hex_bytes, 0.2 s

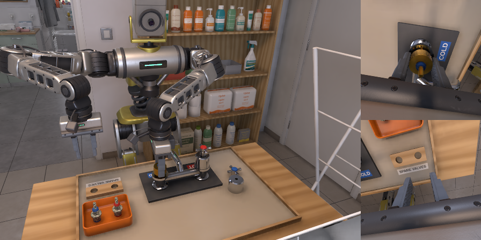R -276 442 656, 0 100 0, -94 0 -34, 36. L -54 510 673, 0 100 0, -26 0 97, 40. Base. Camera 1437, 1 44 90, 100 -2 0

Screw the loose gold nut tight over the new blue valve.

800800800800800800AC58008008007FE801A4FFFC800800800
